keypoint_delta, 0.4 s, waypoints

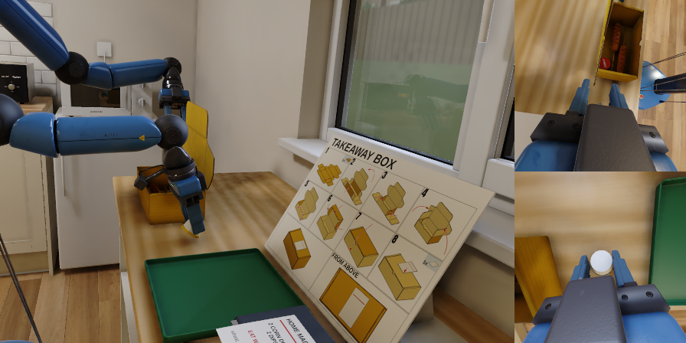R -119 374 892, 24 96 14, 45 2 -89, 43. L -244 220 1327, 23 77 -60, -93 -2 -38, 39. Base. Camera 417, 2 26 97, 100 -7 0

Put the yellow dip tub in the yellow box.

R522497494413506450403505456 L499500500502500500501500500 B500500500
